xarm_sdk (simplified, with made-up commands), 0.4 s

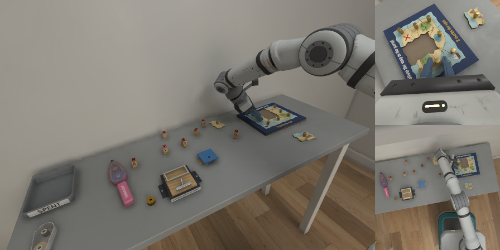R 693 66 30, -22 -63 -74, -95 33 0, 24. Camera 84 527 465, 83 -19 -53, -28 -96 -9
arm.set_servo_cartesian([692.8, 65.9, 29.9, 179.7, -42.3, -108.9])
arm.set_gripper_position(183)

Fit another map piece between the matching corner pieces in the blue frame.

arm.set_servo_cartesian([689.5, 63.8, 51.9, 179.6, -42.0, -108.0])
